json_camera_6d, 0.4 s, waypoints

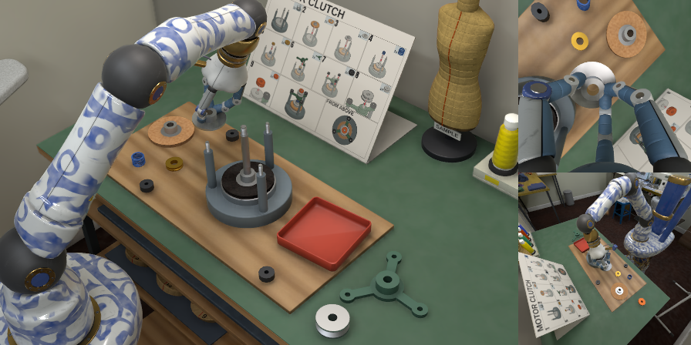R -97 -134 1586, -30 58 76, 48 -59 64, 18, tips 0 -36 146, 5 4 145, -7 5 145. Base. Camera 1872, -5 -75 -66
{"arm": {"position": [-0.097, -0.134, 1.586], "rotation": [-0.823, -0.558, 0.104, 0.484, -0.593, 0.643], "gripper": 0.018, "thumb": [0.000, -0.036, 0.146], "index": [0.005, 0.004, 0.145], "middle": [-0.007, 0.005, 0.145]}, "base": [0.000, 0.000, 0.000]}

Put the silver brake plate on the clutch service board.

{"arm": {"position": [-0.095, -0.074, 1.645], "rotation": [-0.823, -0.559, 0.105, 0.486, -0.595, 0.640], "gripper": 0.003, "thumb": [0.000, -0.023, 0.142], "index": [-0.009, -0.005, 0.135], "middle": [0.005, -0.003, 0.137]}, "base": [0.000, 0.000, 0.000]}
